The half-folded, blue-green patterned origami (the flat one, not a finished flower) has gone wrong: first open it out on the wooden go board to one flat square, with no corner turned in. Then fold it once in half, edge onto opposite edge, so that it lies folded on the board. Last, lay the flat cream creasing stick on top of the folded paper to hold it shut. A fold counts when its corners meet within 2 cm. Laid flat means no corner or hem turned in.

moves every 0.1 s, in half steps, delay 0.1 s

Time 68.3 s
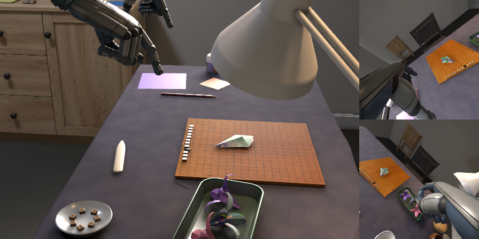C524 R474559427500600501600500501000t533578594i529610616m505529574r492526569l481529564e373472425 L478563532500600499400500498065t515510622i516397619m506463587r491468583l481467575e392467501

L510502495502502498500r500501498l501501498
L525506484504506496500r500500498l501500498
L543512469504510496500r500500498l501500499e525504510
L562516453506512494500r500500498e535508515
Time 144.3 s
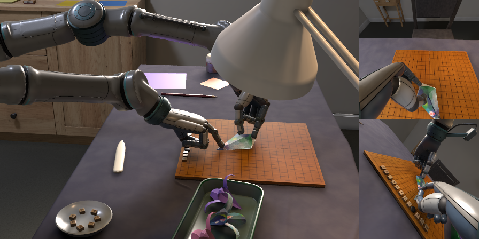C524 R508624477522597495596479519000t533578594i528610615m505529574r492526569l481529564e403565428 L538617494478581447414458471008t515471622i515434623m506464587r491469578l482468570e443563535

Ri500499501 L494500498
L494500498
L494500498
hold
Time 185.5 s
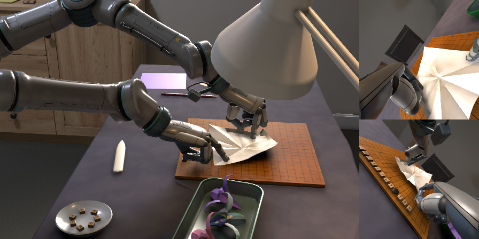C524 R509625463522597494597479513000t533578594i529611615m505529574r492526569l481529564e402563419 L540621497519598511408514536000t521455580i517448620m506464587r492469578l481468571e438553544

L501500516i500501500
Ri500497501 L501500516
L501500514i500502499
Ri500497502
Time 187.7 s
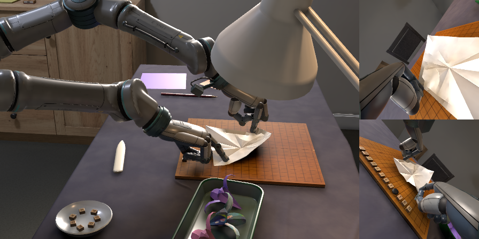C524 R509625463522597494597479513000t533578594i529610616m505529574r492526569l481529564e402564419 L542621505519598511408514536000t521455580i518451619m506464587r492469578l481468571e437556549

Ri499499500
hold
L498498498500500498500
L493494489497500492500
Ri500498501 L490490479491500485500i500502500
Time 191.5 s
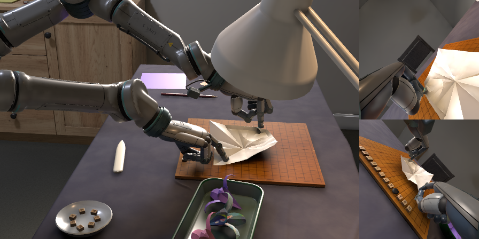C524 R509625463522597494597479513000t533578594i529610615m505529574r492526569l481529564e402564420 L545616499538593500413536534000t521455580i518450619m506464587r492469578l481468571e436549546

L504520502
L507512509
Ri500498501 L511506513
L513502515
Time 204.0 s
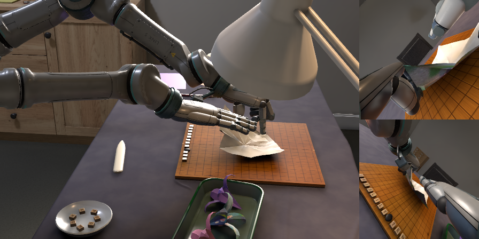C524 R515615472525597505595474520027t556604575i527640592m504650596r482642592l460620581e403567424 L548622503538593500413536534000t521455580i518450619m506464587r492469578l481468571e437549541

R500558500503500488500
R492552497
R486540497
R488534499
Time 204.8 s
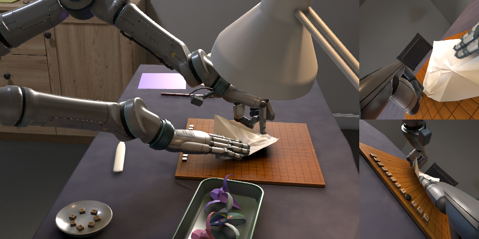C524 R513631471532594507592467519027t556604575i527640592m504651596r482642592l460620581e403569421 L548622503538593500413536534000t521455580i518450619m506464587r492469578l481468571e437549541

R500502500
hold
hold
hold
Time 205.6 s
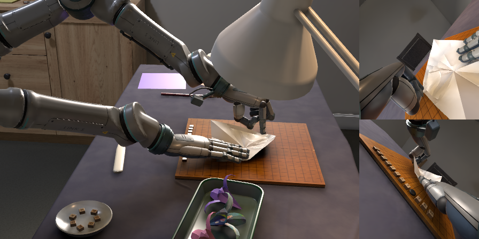C524 R513633471534594503592466520027t556604575i527640592m504651596r482642592l460620581e403570422 L548622503538593500413536534000t521455580i518450619m506464587r492469578l481468571e437549541

R500506498
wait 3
Li500501500
hold
hold
L498492498
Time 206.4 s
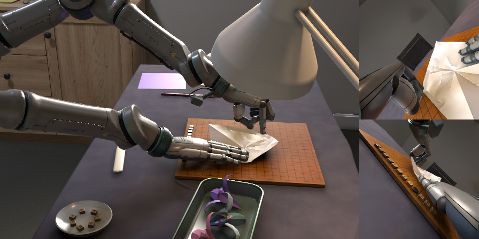C524 R513635470535594502592466520027t556604575i527640592m504651596r482642592l460620581e403571422 L548622503538593500413536534000t521455580i518450619m506464587r492469578l481468571e437549541

L494478494
L491456487
L489446483500502502500e474436402
L491450483502506504500e470446343
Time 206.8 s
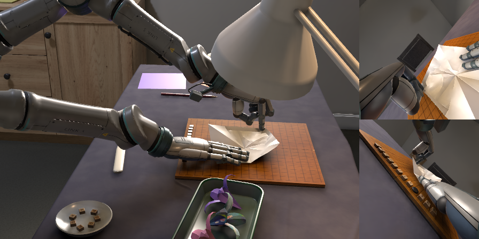C524 R513635471535594502592466520027t556604575i527640592m504651596r482642592l460620581e403571422 L547619503538593500413536534000t521455580i518451619m506464587r492469578l481468571e435544538

L492452479501510508500e473478355
L492456477501514512500
L490458479501516516500
L488460477501516518500
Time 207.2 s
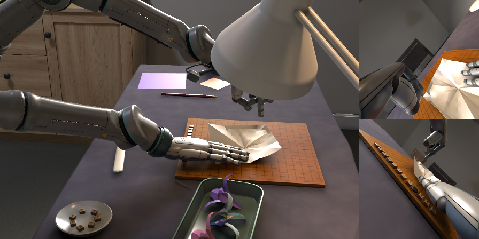C524 R513635470535594502592466520027t556604575i527640592m504651596r482642592l460620581e403571422 L545607498532595498414531540000t521455580i518451619m506464587r492469578l481468571e430538512

L488470475503518518500
L488480477503518518500
L489484481503518518500
L491486481503516516500
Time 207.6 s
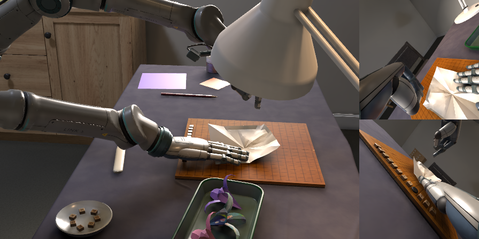C524 R513635470535594502592466520027t556604575i527640592m504651596r482642592l460620581e403571422 L542600493519598496416519552000t521455580i518451619m506464587r492469578l481468571e430540507

L495492490
hold
hold
hold
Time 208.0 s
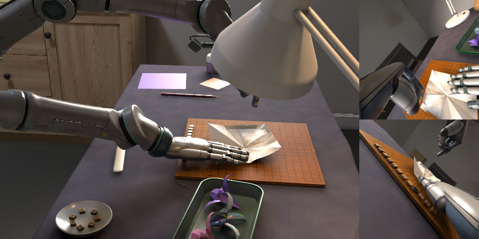C524 R513635470535594502592466520027t556604575i527640592m504651596r482642592l460620581e403571422 L540598491512599496419512558000t521455580i518451619m506464587r492469578l481468571e432542507

hold
L500500500500500502500
hold
Lt499499504i499494502m500499501
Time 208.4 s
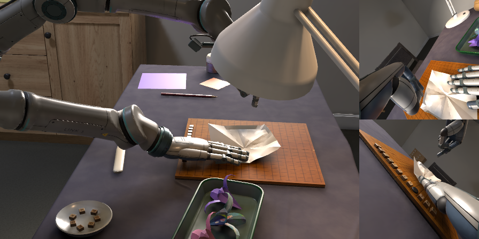C524 R513635470535594502592466520027t556604575i527640592m504651596r482642592l460620581e403571422 L540598491511599496419512557000t521455580i518451619m506464587r492469578l481468571e432543507

Lt497504522i497471504m499491511r499497508l499499502
Lt497526539i499445497m498459527r496475530l497492516
Lt497557535i502432481m498424522r494433535l491457532
Lt496576503i503449476m499423505r496413515l488424516
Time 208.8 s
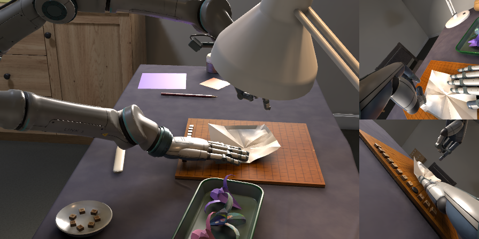C524 R513635470535594502592466520027t556604575i527640592m504651596r482642592l460620581e403571422 L540598491511599496419512557029t518468612i515409622m505439609r489455599l479464582e432543507

Lt497556489i504474481m500449492r499426492l489422490
Lt498529485i504491491m500478492r502461485l496452479
Lt499514489m500489494r502485491l501482485
Ll502494492
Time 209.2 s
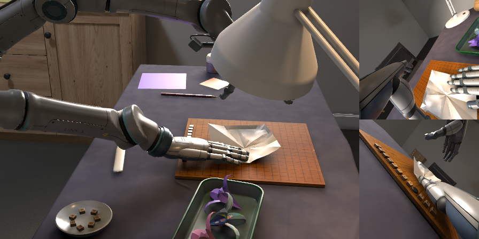C524 R513635470535594502592466520027t556604575i527640592m504651596r482642592l460620581e403571422 L540598491511599496419512557093t515533611i520371600m504374607r487372603l466383586e432543507

L500504498502506498500t500494506i500511510m500510509r500512510l504508508
L499512492506520498500t500489508m500512510l503509509
L499518486510530501500t500490507i500512510m500513510r500514511l502506507
L499520486510532501500t500489505i500513509m500512508r500513509l501507507
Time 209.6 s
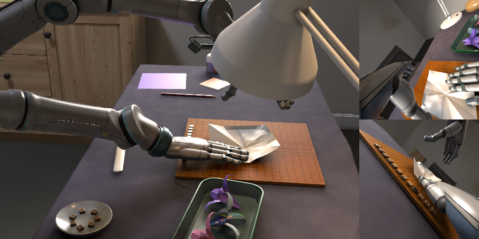C524 R513635470535594502592466520027t556604575i527640592m504651596r482642592l460620581e403571422 L540599490512599498425510566093t515529613i521380608m504380613r488380610l471387589e433544508

L497520484510532501500t500488506i500512508m500512508r500512508l501508507
L497520486510532501500i500511507m500507505r500507504l501510508
L499520484510534501500t500494502i500505503m500505503r500505502l500504503
L499520486510534501500t500497501i500503502r500502501l500503502
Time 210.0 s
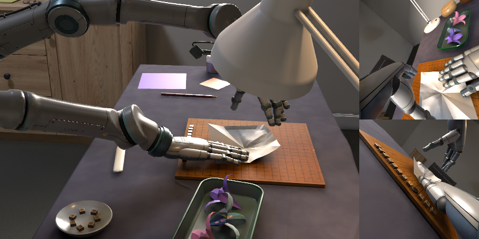C524 R513635470535594502592466520027t556604575i527640592m504651596r482642592l460620581e403571422 L539604487511599503444504582093t515516620i521393618m504392622r488392618l472396597e437551510

L499516488508526501500t500496502
L498508494t500501498i500504501m500502500
Lt500502499i500501500m500501500
L500498500500500498500t500498500i500501500
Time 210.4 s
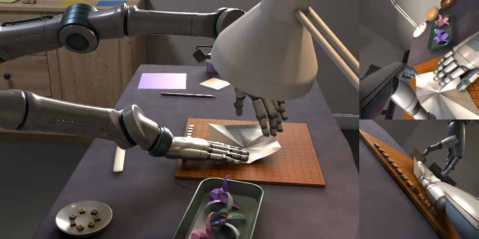C524 R513635470535594502592466520027t556604575i527640592m504651596r482642592l460620581e403571422 L539606485512599506457500590093t515513620i521397619m504395622r488393619l472397598e441562513

L500500500t500490503i500503501m500502500
Lt500483504i500507502m500504501
Lt500482503i500508502m500505501
L500512498t500506500i500495499m500497500
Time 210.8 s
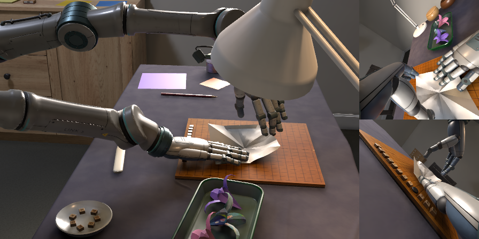C524 R513635470535594502592466520027t556604575i527640592m504651596r482642592l460620581e403571422 L539606485512599506457500590087t515502623i521402620m504398623r488393619l472397598e441560513

L502534494t500512498
L504550494m500496499
L502546496
L500532500t500506497i500494497m500495497r500498498l500496497
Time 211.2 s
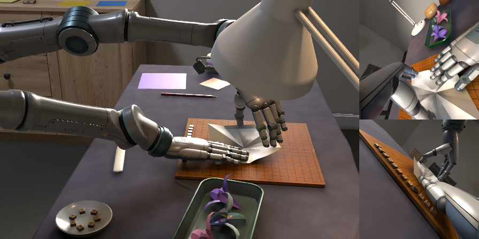C524 R513635470534594502592466520027t556604575i527640592m504651596r482642592l460620581e403571422 L540614484512599506457500590093t515510622i521396619m504394623r488393619l472397598e442563512

L498522500i500494497
L500516502t500507497i500493496m500492495r500493496l500492494
L500514504t498506497i500495496r500493496
L498510504t501507497i500492494m500492494r500491494l499493494
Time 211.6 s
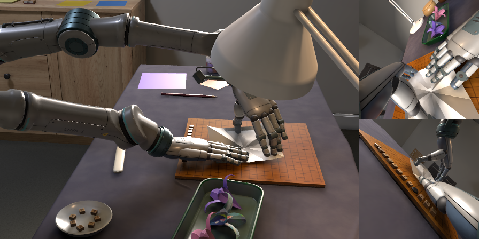C524 R513635470535594502592466520027t556604575i527640592m504651596r482642592l460620581e403571422 L540619484512599506457500590093t515517619i521389615m504387618r488389616l472391593e442564511

L498508504t499507497i500494495m500494496
Lt500506498r500495496
L500504502
Ll500499499
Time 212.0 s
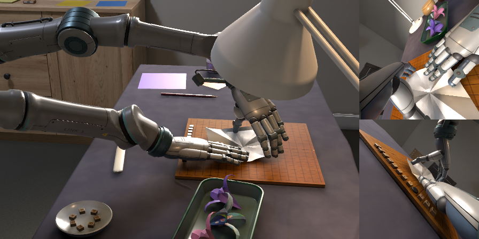C524 R513635470535594502592466520027t556604575i527640592m504651596r482642592l460620581e403571422 L539620485512599506457500590093t515525616i521382610m504381614r488381610l471386589e441563511

hold
hold
hold
L502480496
L504460494
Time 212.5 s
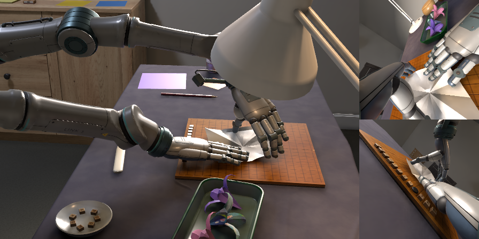C524 R513635470535594502592466520027t556604575i527640592m504651596r482642592l460620581e403571422 L539620485512599506457500590093t515526615i521382610m504380614r488380610l471385588e441563511

L504446498
L502446504500498502500t500495501i500506504m500506504r500504504l501506505
L501462510500486500500t500488505i500512508m500512508r500511507l501511509
L501486512500472498500t500488505i500512508m500512508r500512508l501511509
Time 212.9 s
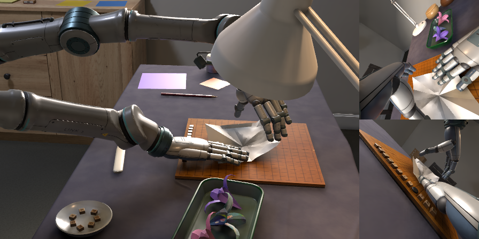C524 R513635470535594502592466520027t556604575i527640592m504651596r482642592l460620581e403571422 L540609485512599506455500589093t515523616i521385612m504384616r488382612l471388591e442563513

L499496510502466498500t500491504i500512506m500512505r500513506l500510507
L499498512502466498500i500513505m500512502r500512503l500510506
L501498514502466498500i500511503m500511501r500511501l500509505
L501498514502466498500t500496501i500507502m500512500r500512500l501508504
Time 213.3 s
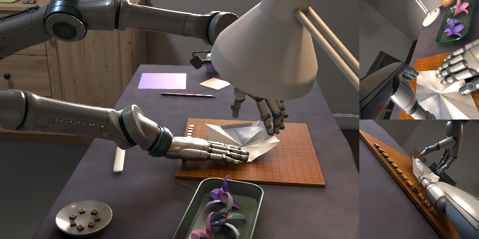C524 R513635470535594502592466520027t556604575i527640592m504651596r482642592l460620581e403571422 L540608487511599509437500578093t515512621i521399620m504398623r488397619l472400600e437553506

L501498512502466498500t500490501i500502501m500505500r500505500l500504502
L499498512502468498500t500490501i500504501m500505500r500505500l500503501
L500498506502480498500t500489500i500503501m500502500
L500498502t500498500i500501500
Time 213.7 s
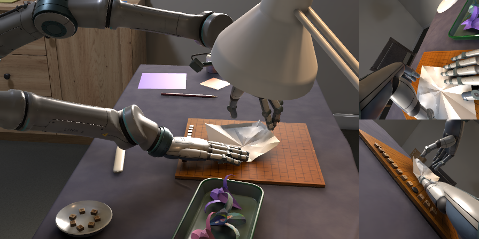C524 R513635470535594502592466520027t556604575i527640592m504651596r482642592l460620581e403571422 L540607490509599513418500558079t515502622i521407622m504408623r488408619l472409603e433549500

Lt501491501i500505501m500504500
Lt500499500i500501500m500501500
Lt500491500i500505501m500502500
Lt500500499i500499500m500498500
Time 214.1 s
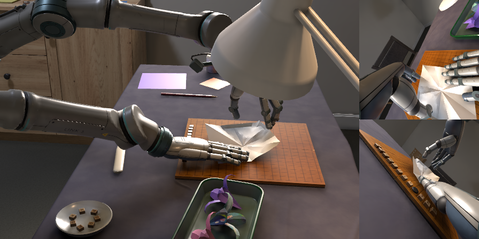C524 R513635470535594502592466520027t556604575i527640592m504651596r482642592l460620581e403571422 L540607491509599514418500557067t515493623i521412623m504411623r488409619l472409603e432549499

hold
hold
R500500500502498502500 L488514503
L477528506
R498500498504498502500 L482534505
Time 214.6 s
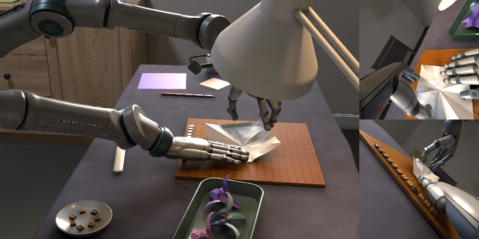C524 R513635471534594503592466520027t556604575i527640592m504651596r482642592l460620581e403571422 L538609491509599514418500557070t515495622i521410623m504409623r488409619l472409603e432548498

R498502500504498504500 L494534502t500503500i500497499m500497500r500497500l500497499e502500502
L502534502
L504530504t500505500i500495499m500495500r500495500l500497499
R500502502500500500500 L504522504l500498499
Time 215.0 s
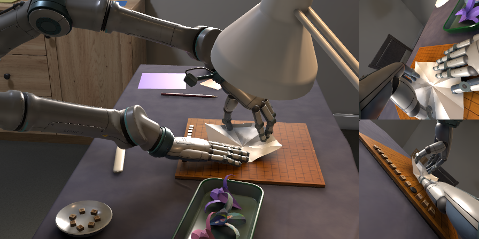C524 R513635470532595505592468520027t556604575i527641592m504651596r482642592l460620581e403571422 L537617492509599514418500557076t515498622i521408622m504407623r488406620l472406602e431548498

L502516504t500506500i500495499m500495500r500495500l500496498
Ri500499500 L504510506t500504500
Ri500499500 L506506506t500505500i500495499m500495500r500495500l500496498
Ri500499500m500499500 L506502506t500504500i500496499m500496500r500496500
